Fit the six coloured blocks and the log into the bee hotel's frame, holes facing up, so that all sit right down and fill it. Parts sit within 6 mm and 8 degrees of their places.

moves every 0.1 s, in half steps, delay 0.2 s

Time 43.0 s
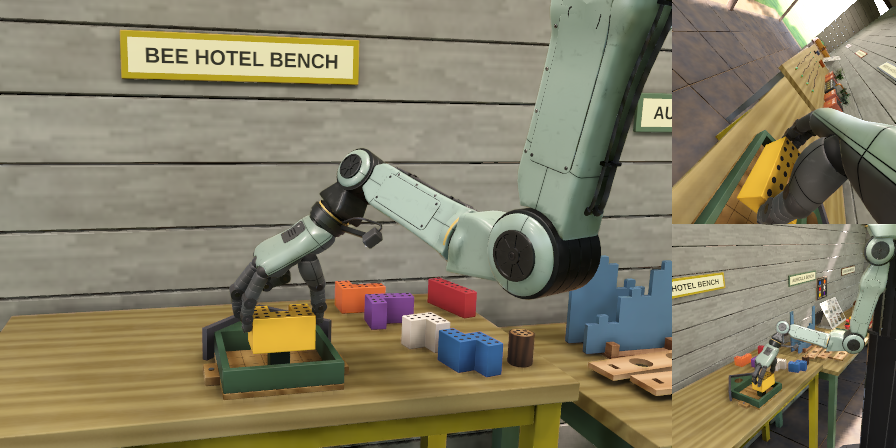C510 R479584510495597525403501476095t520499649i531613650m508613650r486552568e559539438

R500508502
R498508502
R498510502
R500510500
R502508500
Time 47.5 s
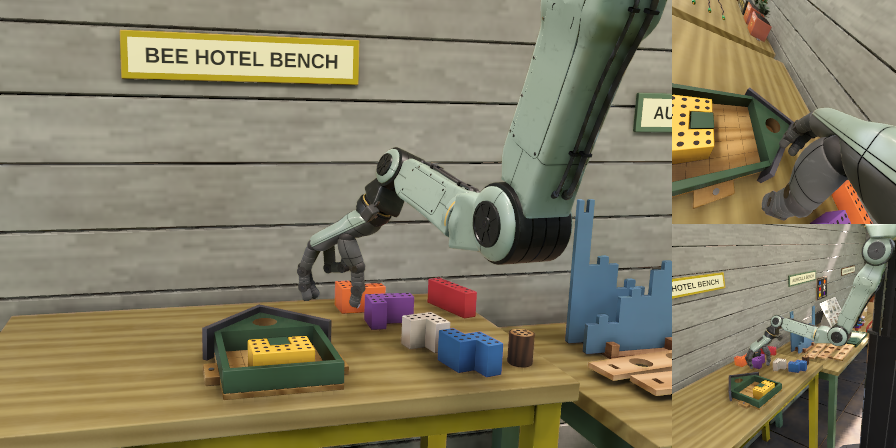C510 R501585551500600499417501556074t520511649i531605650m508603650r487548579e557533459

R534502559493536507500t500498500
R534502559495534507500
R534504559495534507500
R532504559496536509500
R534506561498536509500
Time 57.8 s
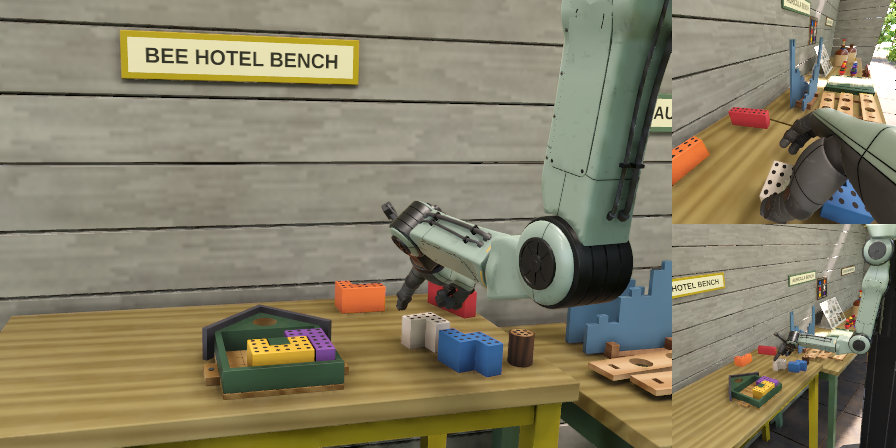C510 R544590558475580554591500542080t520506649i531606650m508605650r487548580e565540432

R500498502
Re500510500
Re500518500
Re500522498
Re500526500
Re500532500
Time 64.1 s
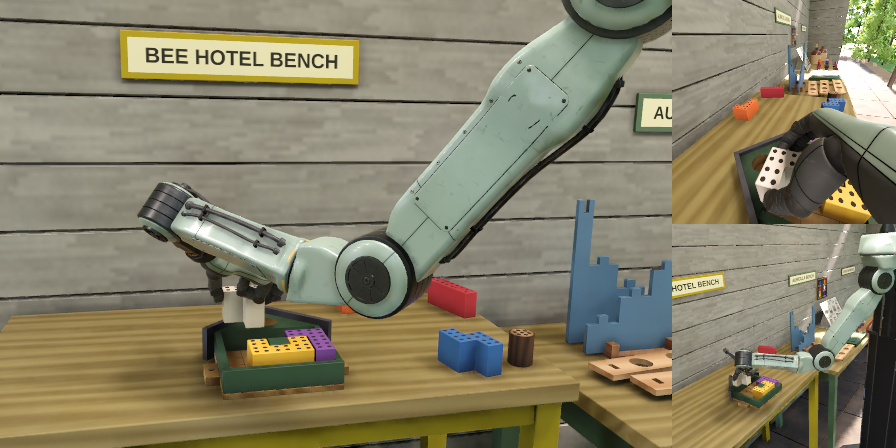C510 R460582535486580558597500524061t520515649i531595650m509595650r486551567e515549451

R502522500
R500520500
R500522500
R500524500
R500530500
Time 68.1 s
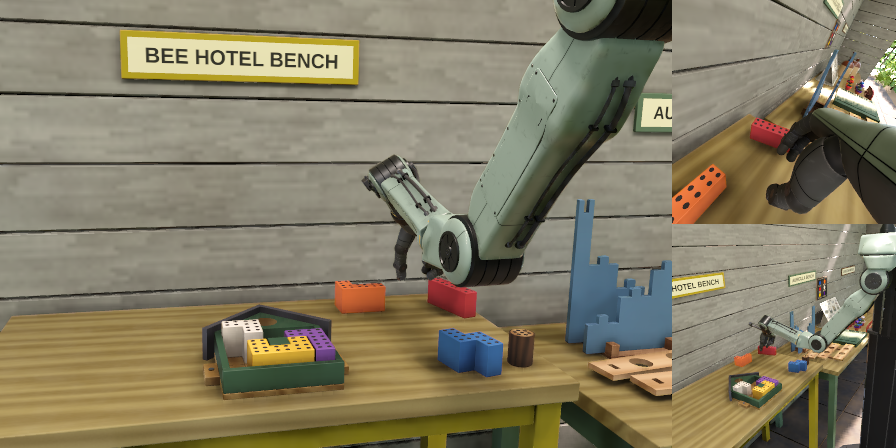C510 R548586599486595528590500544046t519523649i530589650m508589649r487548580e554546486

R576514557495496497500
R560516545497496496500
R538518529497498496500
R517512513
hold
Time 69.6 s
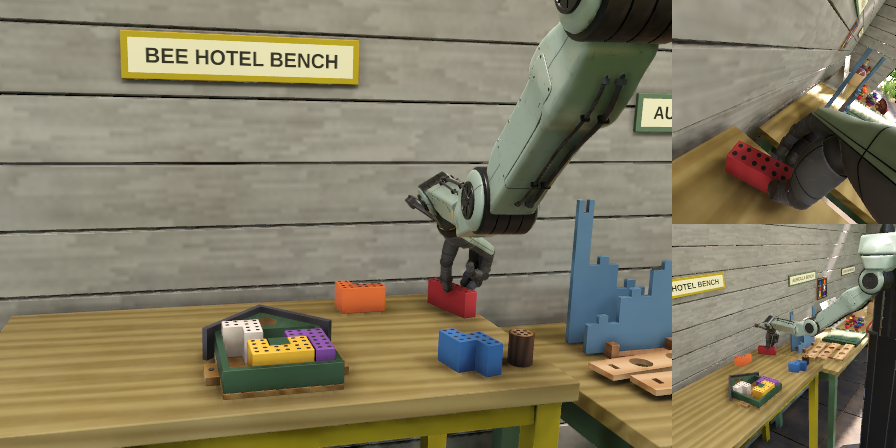C510 R570598615489597521587500549033t520530649i530583650m508582650r487548580e561533500

R500502498t500501499i500498499m500498499
Rt501514497i500495498m500495498r500500498
Rt502525494i499491497m499489496r500500496
Rt503531490i498486496m499486494
Rt503529491r500500496
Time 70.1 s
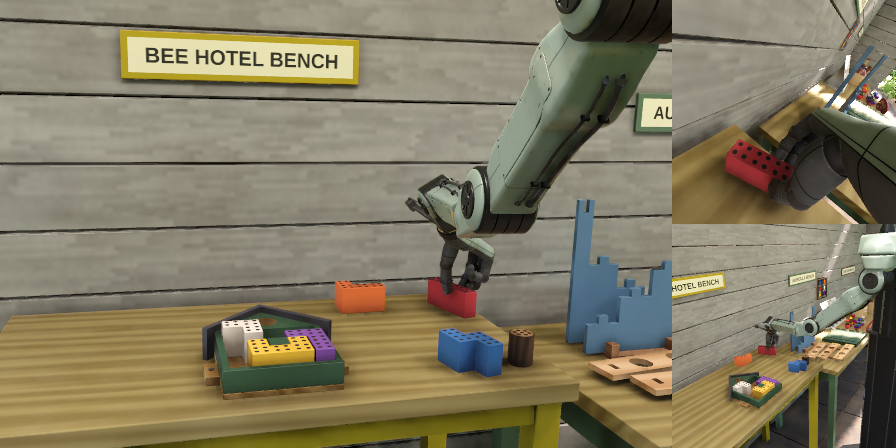C510 R570599615489597521587500549029t520531648i531578650m508579650r487548579e561533500

R500496500m500486494r500500497
R493476493500494502500r500500497
R483454487500488502500r500501497
R473448475500478500500
R461450465500470500500r500501497
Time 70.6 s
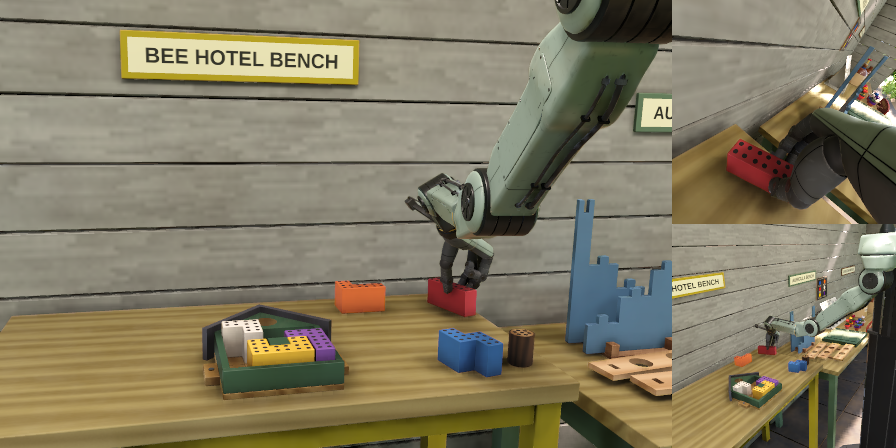C510 R569595614487597521586500551027t520532648i530578650m509578650r487549573e561537497

R456458460500466500500
R452466460500464500500r500501497
R452474460500464500500
R450476461500462502500
R449480459498462502500r500501498
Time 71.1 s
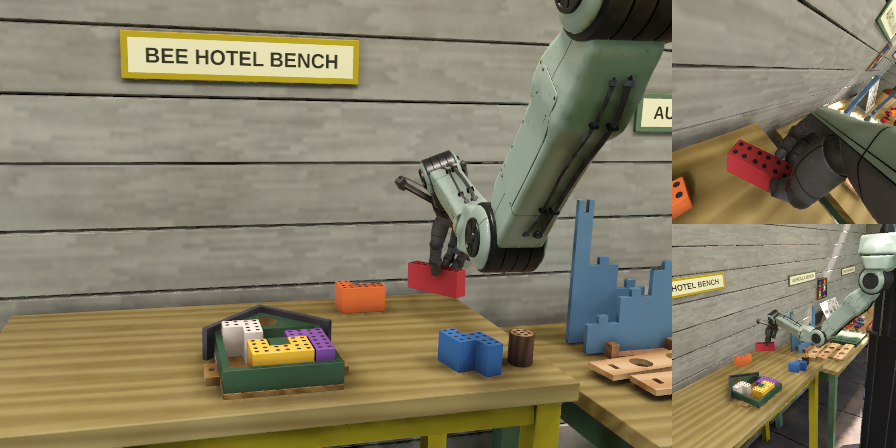C510 R557584604483597516567500574027t520532648i530578650m509578650r487550569e561548485

R451482458498462500500
R451484458500462500500
R451488458500464502500
R452488460498464502500
R450488461498462502500
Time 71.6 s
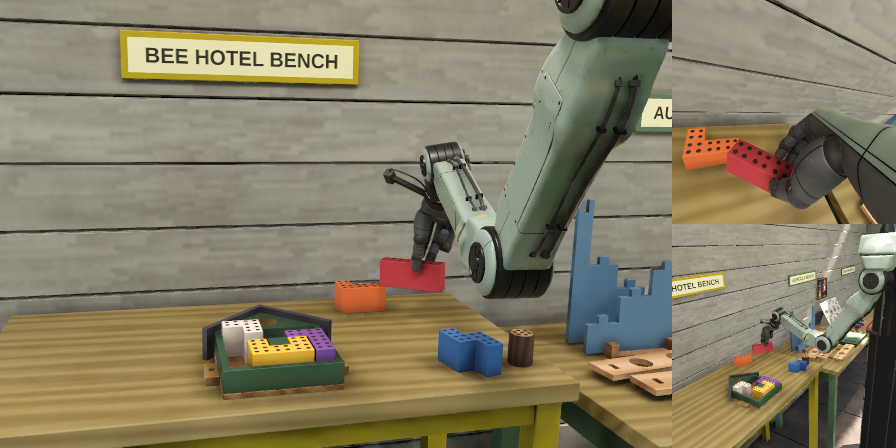C510 R543579592478597509536499593027t520532648i530578650m509578650r487551567e561554477

R449492459500462502500
R449492459500462500500
R450492461498464500500
R450494461498464502500
R450496461498462502500
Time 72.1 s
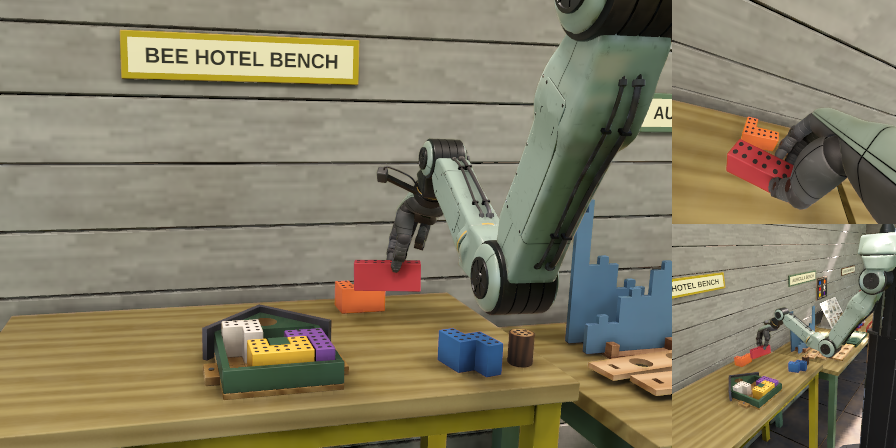C510 R529576581477597501501500600027t520532648i530578650m509578650r487551567e560556472

R449498459498462500500
R449498459500464500500
R450498461498464502500
R452498460498464502500
R451498458498464502500
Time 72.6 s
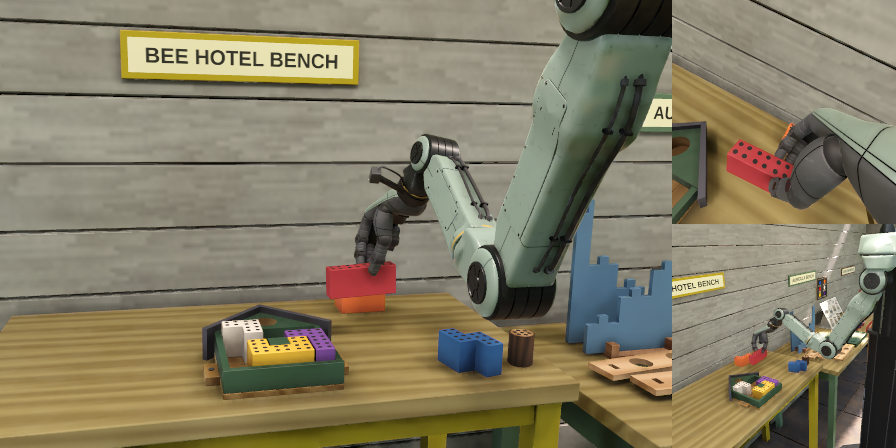C510 R515576569478597492466500594027t520532648i530578650m509578650r487551567e559557471

R449498459498462500500
R450498461500462500500
R450498461500464502500
R449500459498464502500
R449500459498464500500
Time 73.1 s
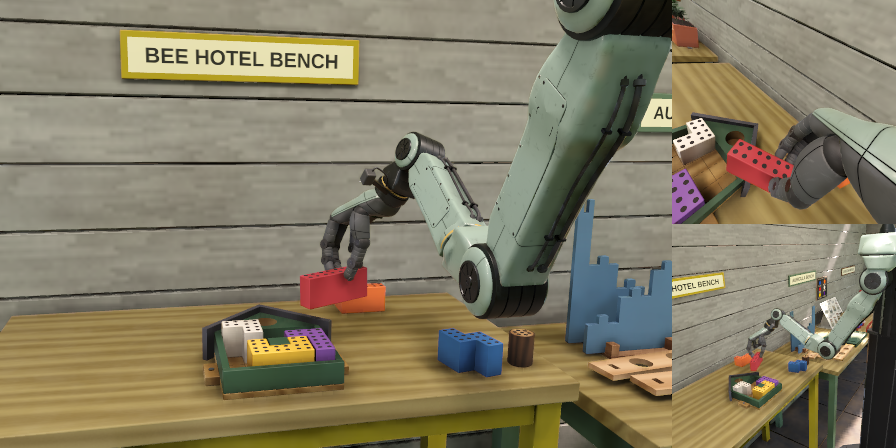C510 R501576557482597485435500576027t520532648i530578650m509578650r487551567e555556471

R449498459498464500500
R449500459498464500500
R449500459500464500500
R449500459500464502500
R451498458498464502500
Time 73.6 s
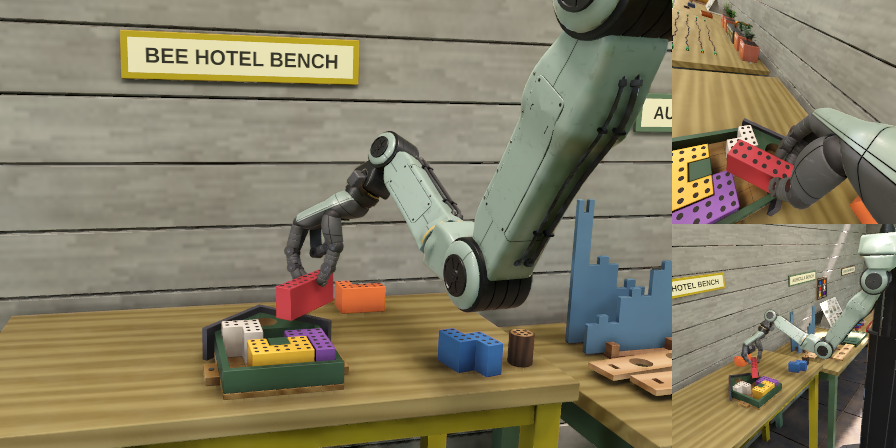C510 R487576546489597479413501548027t520532648i530578650m509578650r487551567e549554473

R451498458498464500500
R449500459500464500500
R449502459500464500500
R449502457498464500500
R449500457498464502500
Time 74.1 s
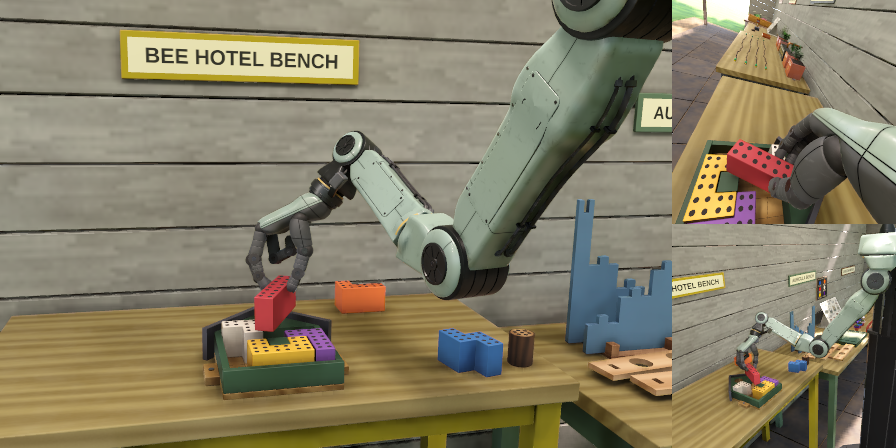C510 R473577534497597477401501515027t520532648i530578650m509578650r487551567e541550476

R449500459500464502500
R454504462500468500500
R461506467498472500500
R476508480498482500500
R493512493
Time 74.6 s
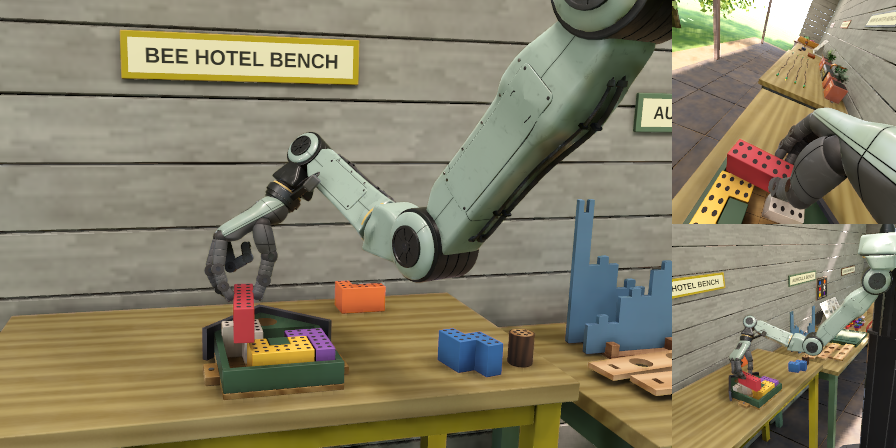C510 R459578523505597476402501481027t520532648i530578650m509578650r487551567e531544478

R502508500
hold
hold
hold
R500510500498500500500
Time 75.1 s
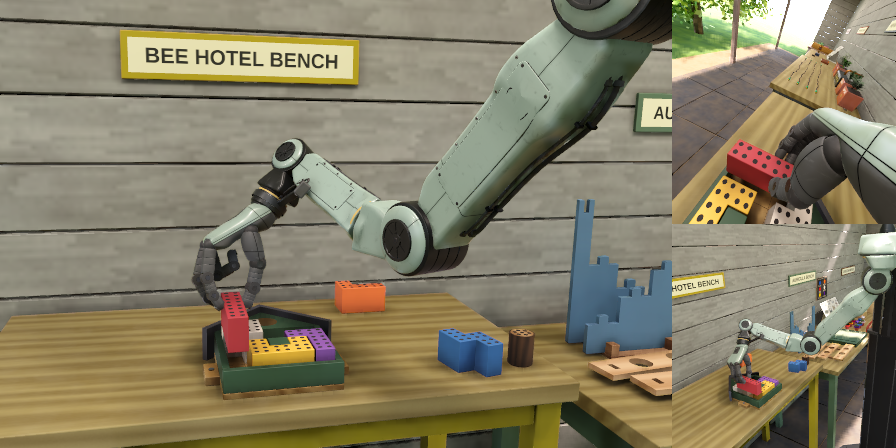C510 R457580521506597476403500476027t520532648i530578650m509578650r487551567e530544478

R502520502494500501500
R505522505
R505520507
R505520503
R502522500
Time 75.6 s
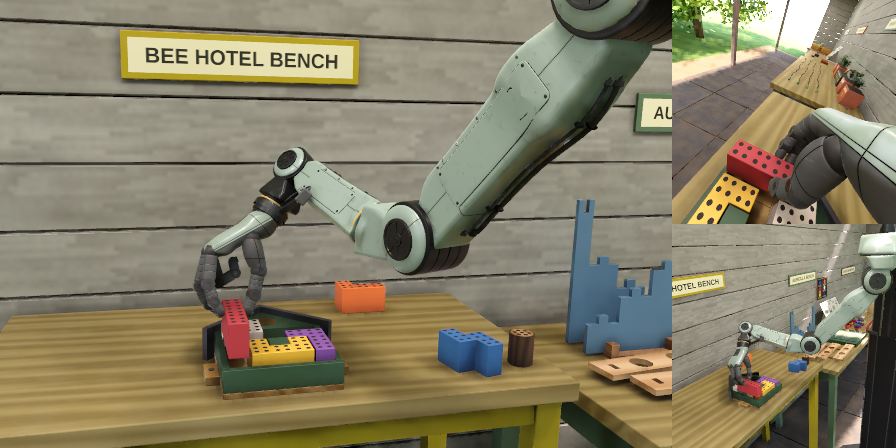C510 R458584522506596473403499476027t520532648i530578650m509578650r487551567e531543479

R500526500
R500528500
R498532498
R498532498t501522494i499489497m499489496
R498520498t500507498i500496499m500496499
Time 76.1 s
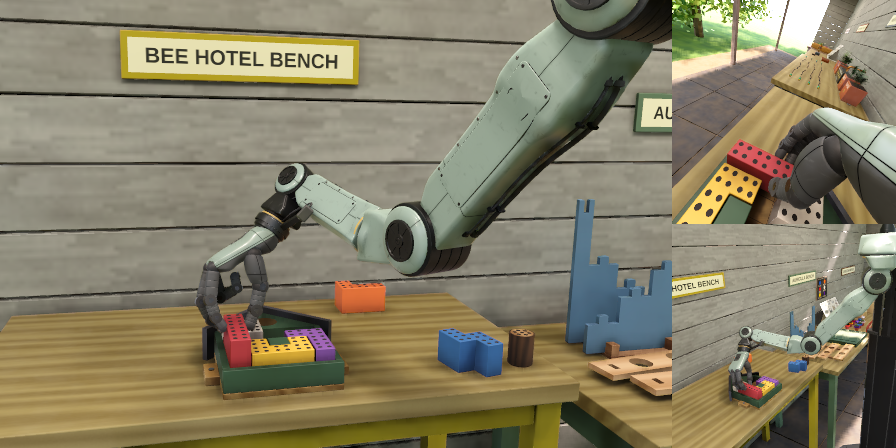C510 R458592522506596473403499476027t520532648i530578650m509578650r487551567e531544478

R500508498t500499500i500501500m500501500
hold
R500500500i500501500m500501500
R500500500500498500500t501500500i500501500m500501500
Rt500498500i500503500m500503500
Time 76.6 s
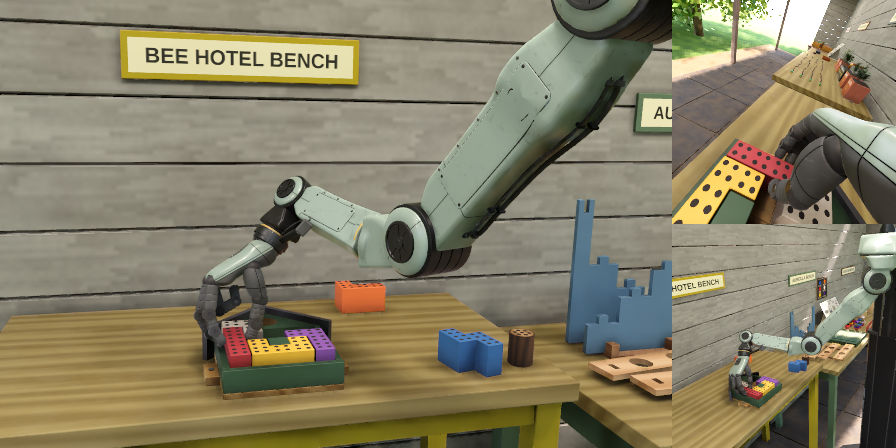C510 R458596522506596474403499476031t519530649i531580650m509580650r487551567e531544478

Rt500494500i500507500m500508500r500499504
Rt500493500m500507500r500498506
Rt500496500r500499506
R500496502500502500500t500501500i500501500m499500500r500499507
R506480509500506502500t499500500i500502500m500501500r500499506
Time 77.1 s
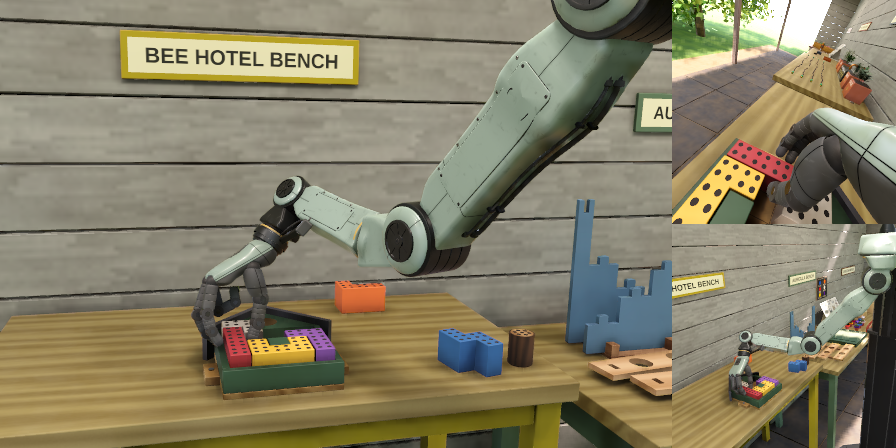C510 R458596522506596474403499475043t520524649i531586650m509587650r487550571e531544478

R514462520502510502500m500501500r500499506
R530458541502520500500t500499500
R542462561502530500500
R546474571502534500500
R549486572504534499500
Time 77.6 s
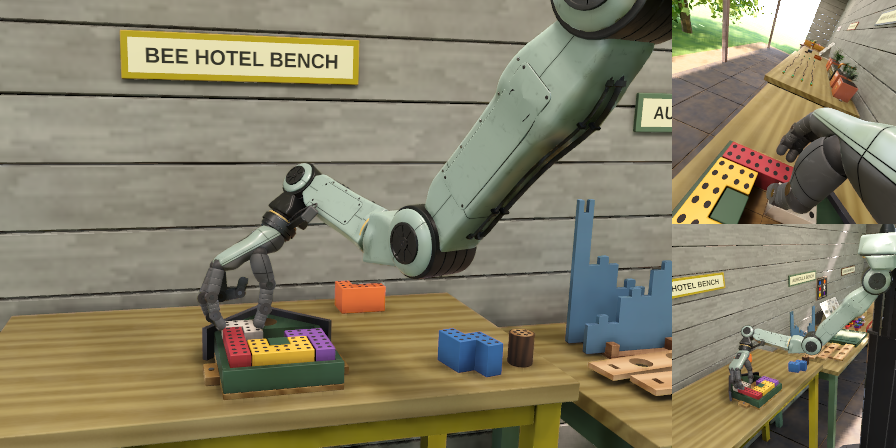C510 R462588529502597475401499487045t519524649i531589650m508588650r487549579e536545480

R548494570504534499500
R546496569504534499500
R546498571504534499500
R546500571504534499500
R546500571504534497500
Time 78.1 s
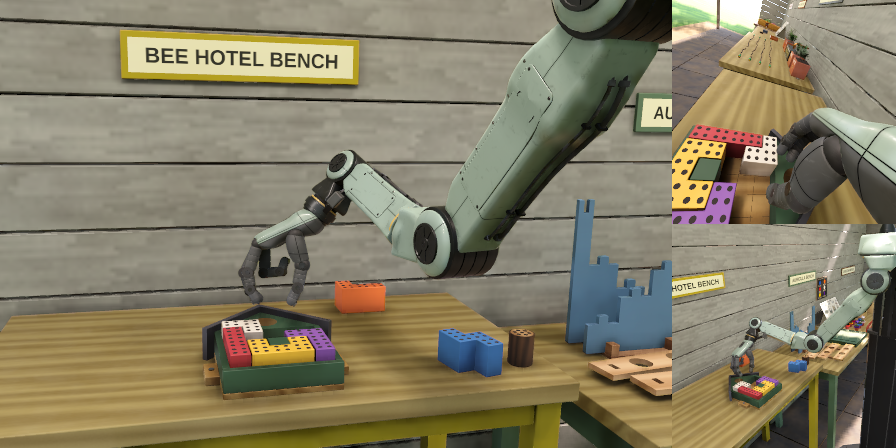C510 R475585549494597478402499521045t519524649i531589650m508588650r487549580e544546483

R546500569504534497500
R546500571504536497500
R546500569504536497500
R546500569506534497500
R546502571506534497500
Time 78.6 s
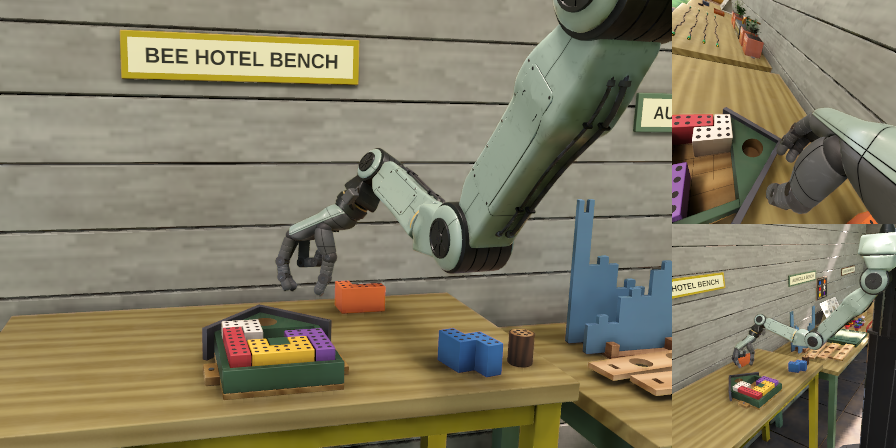C510 R488585569489598483415500552045t519524649i531589650m508588650r487549580e549544487

R546502571504534497500
R546502569504534497500
R546504569504534497500
R544504569503534495500
R544506569503536495500
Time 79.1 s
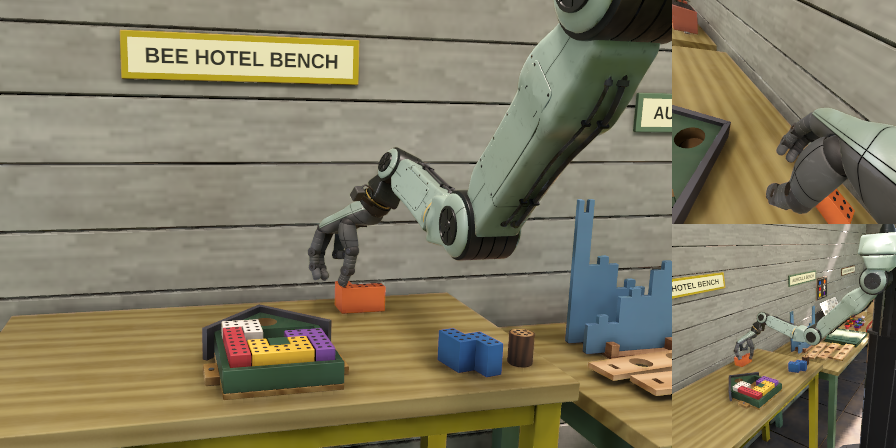C510 R502586589487599489436500577045t519524649i531589650m508588650r487549580e553540493

R544508569504536497500
R544512569503534495500
R541514565503532495500
R532516551504526497500
R521518535504518497500
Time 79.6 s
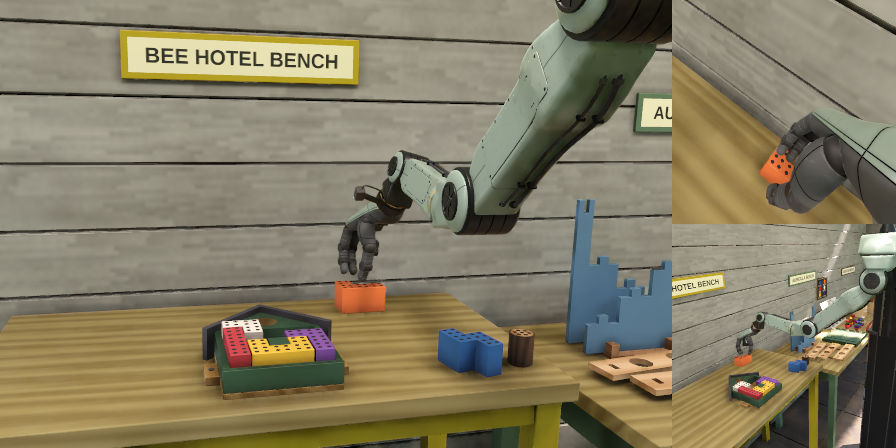C510 R514588609487599494465501594045t519524649i531589650m508588650r487549580e554530502

R509510517
hold
hold
hold
hold
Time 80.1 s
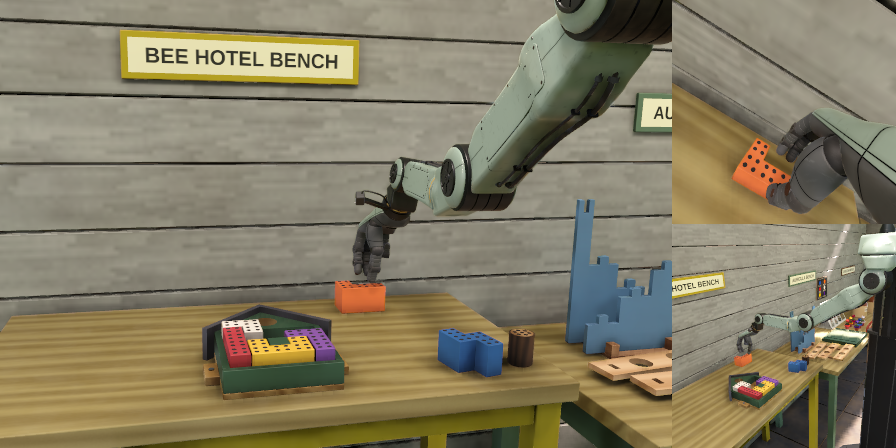C510 R519591615488599497476500597045t519524649i531589650m508588650r487549580e554526504

hold
R498500498
R498500498
R498500500
hold
R500500500
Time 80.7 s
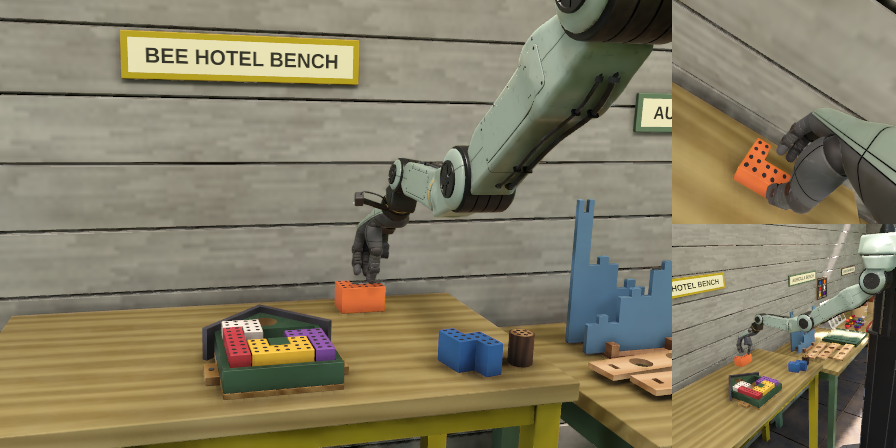C510 R518591615488599497476500597045t519524649i531589650m508588650r487549580e553526504

hold
R500510498498502500500t500504500i500496500m500496500
R502526500t500505500i500495500m500495500
R502534500t500505500i500495500m500495500
R500530500t500504500i500495500m500495500
R500518500t500504500i500495500m500495500
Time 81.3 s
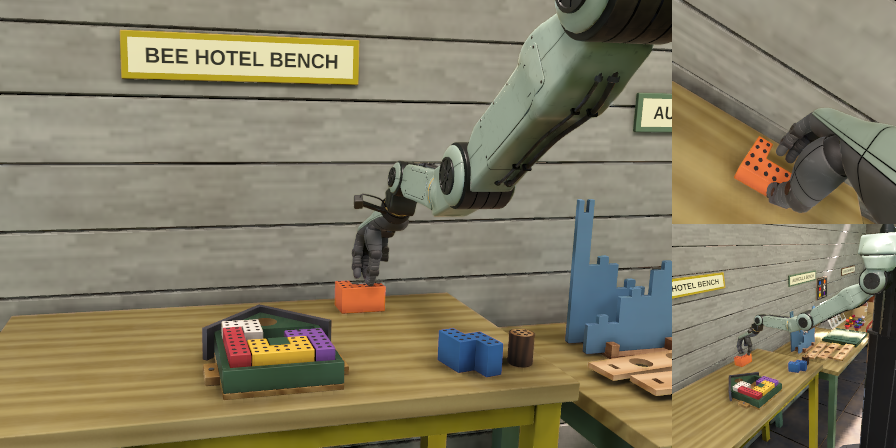C510 R518595615488599496477501597038t520528649i531585650m508585650r487549580e553524506

R500508500t500504500i500495500m500495500
R500504500t500499500i500495500m500494500
Rt500504499i500498499m500497499
Rt501516496i499493498m499493497r500500497
Rt502528492i498490497m499490496r500500496
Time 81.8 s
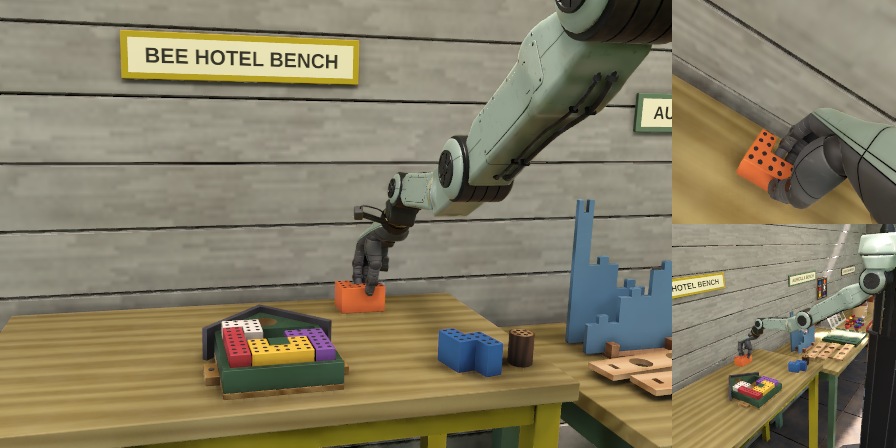C510 R518599615488599497477500597030t520529649i531579650m509578650r487549580e553522507

Rt503530490i498487496m499488495
Rt503530491m499487495r500500497
Ri499486496r500500497
R501498496500504498500r500500497
R506492489500512498500t502529491r500501497
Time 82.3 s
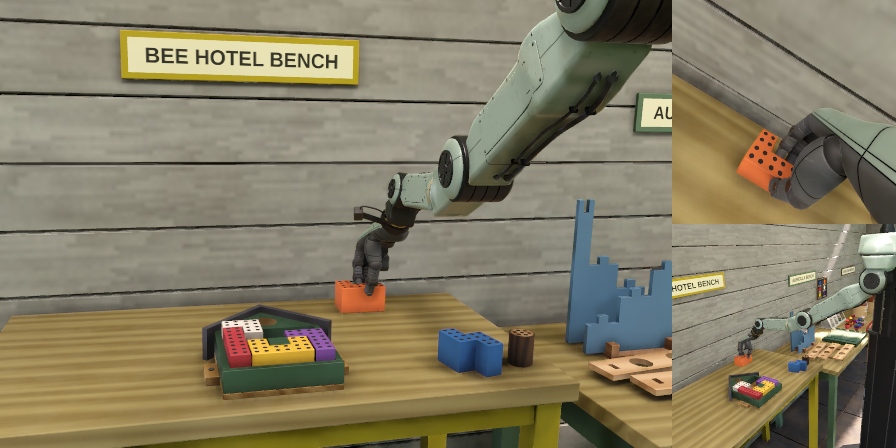C510 R518599615488599497477500597027t520532648i530578650m508578650r487549575e553523507

R508484480500518500500r500501497
R513484471500524500500
R517486464500530500500r500501497
R519488462500534500500
R517490462500536500500
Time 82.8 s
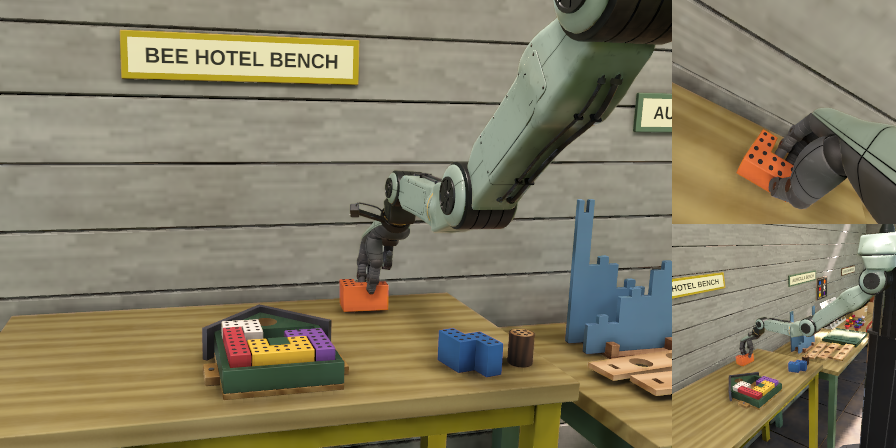C510 R521596610488599499493500600027t520533648i531579650m508578650r487550571e553537495

R517492462500538500500r500501498
R519494462500538500500
R519494460498536500500
R517496460498536500500
R517498462500536498500
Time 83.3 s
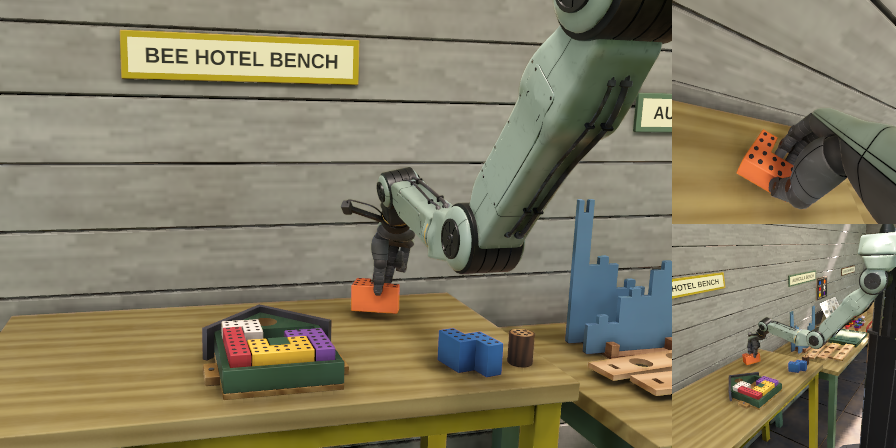C510 R526594599488599504528500596027t520533648i531579650m508578650r487551567e552548484

R517498462500536498500
R519498462498536500500
R517498460498536500500
R517498462500536498500
R517500462500536498500
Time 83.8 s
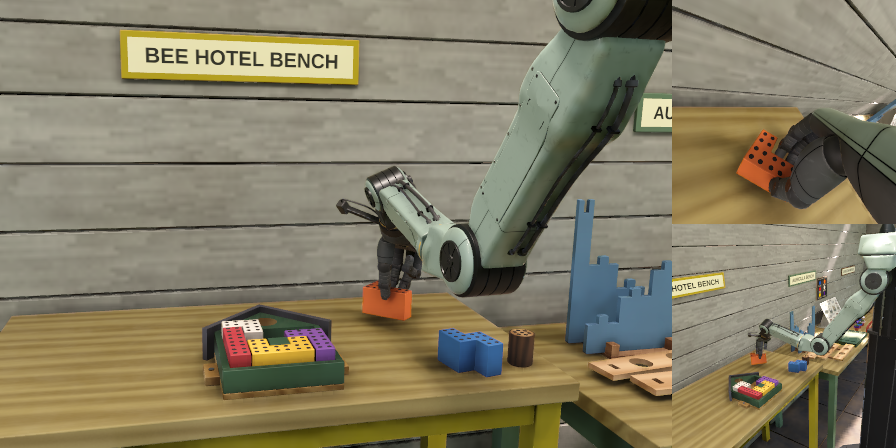C510 R531594588489599507559500581027t520533648i531579650m508578650r487551567e550552476

R517502462498536500500
R517500462498536500500
R519500462500536498500
R517502460500536498500
R517504460498536500500
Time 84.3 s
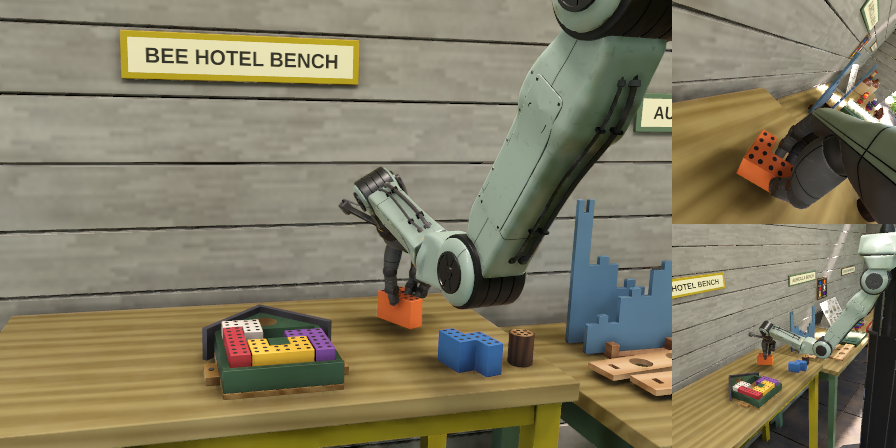C510 R537594578493599511583500555027t520533648i531579650m508578650r487551567e549554472

R517504462498536500500
R517506464498538498500
R517508464498536498500
R516510466500532500500
R513514471500526500500t501522494i498489497m500490496
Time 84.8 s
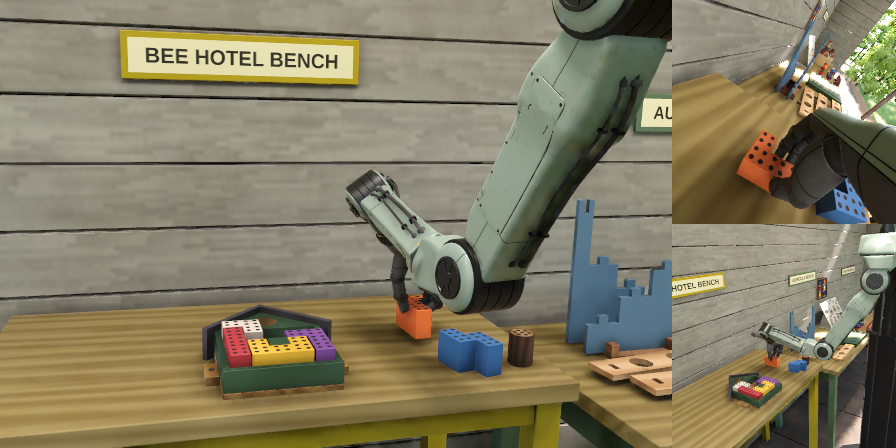C510 R542596567497599512597500523027t520533648i531579650m508578650r487551567e548555471

R505512485498514498500t500507498i499496499m500496499
R501508496t500499500i500501500m500501500
R500504502
Ri500501500m500501500
Rt501500500i500501500m500501500
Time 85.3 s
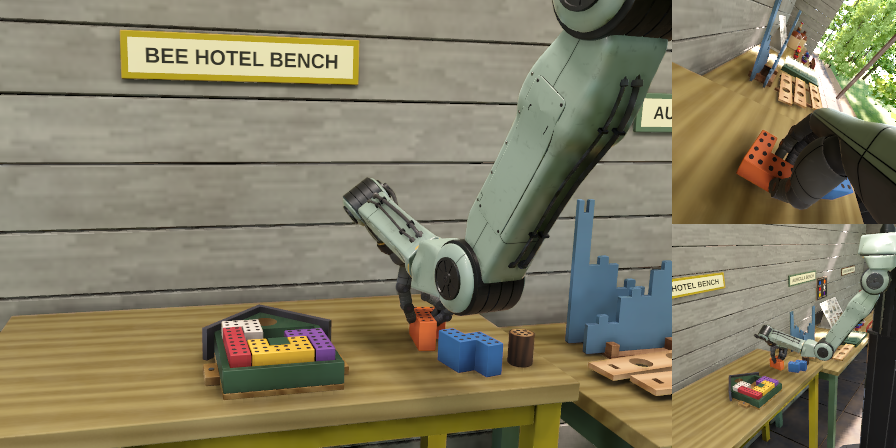C510 R544599562500599512600499507030t519531649i530580650m508580650r487551567e548555471

Rt500498500i500503500m500503500
Rt500494500i500507500m500507500r500499503
Rt500493500r500497507
Rt500496500i500504500r500497508
R500496498t500499500r500498508
R500480498500494502500r500500506
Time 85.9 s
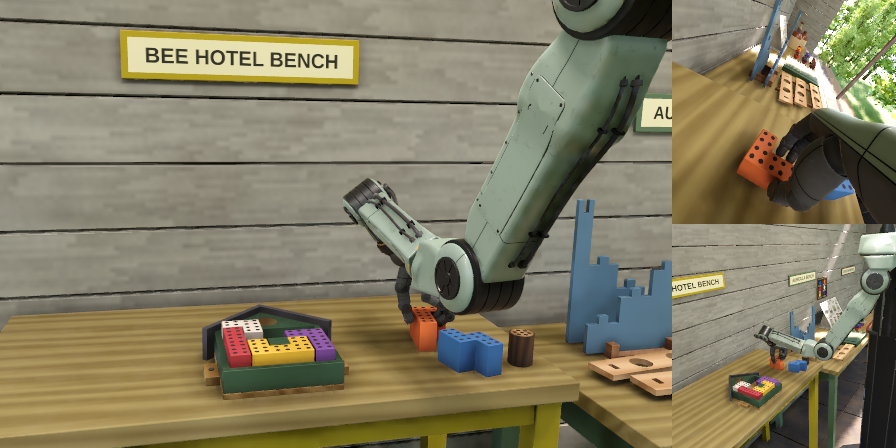C510 R544599562500599512600499507043t520525649i531587650m508587650r487549572e548555471

R500464500500484502500t500499500i500501500m500501500
R500464502500474500500t500499500
R500470500500468498500r500500501
R500476500500464500500i500501500
R500482500500464500500
